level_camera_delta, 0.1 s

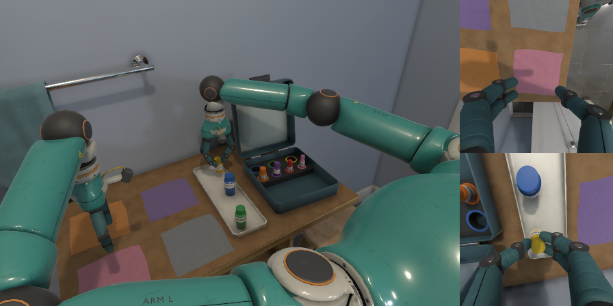R -63 518 777, 0 100 1, -94 0 -33, 12, tips 0 -15 145, 12 13 147, -12 15 147. L -281 453 428, -1 100 -1, 47 0 -88, 59, tips 0 39 145, 12 -38 147, -12 -38 146. Camera 593, -3 54 84, 100 5 0

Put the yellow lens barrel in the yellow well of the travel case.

R512480497500499500488t500511495i500489496m500489496 L500500500500500500501t500500500i500500500m500500500
